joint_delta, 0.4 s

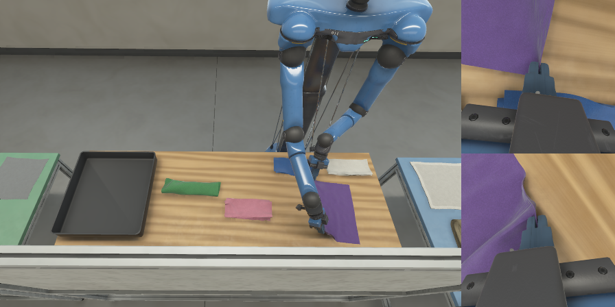R joints -10 32 53 22 -61 -59, 683 -33 54, 34 40 -85, 87 -49 12, 2. L joints -47 -10 108 -18 -71 46, 396 -23 53, 52 -12 -85, -7 -99 10, 2. Torso joints 786. Base. Camera 1029 -481 1278, -54 0 -84, -1 100 1

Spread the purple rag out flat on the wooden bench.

R515472515492538388501 L466539442484491560498 B500500500
